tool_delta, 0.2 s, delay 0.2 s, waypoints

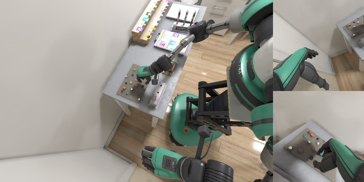R -23 682 351, -3 100 -9, -94 0 34, 11, tips 15 28 124, 15 65 125, 7 43 74, -10 40 66, -21 39 59. L 42 521 -37, 0 100 0, 98 0 -22, 96, tips 15 12 123, 21 -106 124, 4 -106 125, -13 -107 122, -28 -104 102. Base. Camera 1537, -9 92 39, 100 10 0

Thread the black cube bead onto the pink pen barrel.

R499500511499500498500t500500500i500500500m500500500r500500500l500500500 L500500501 B500500500
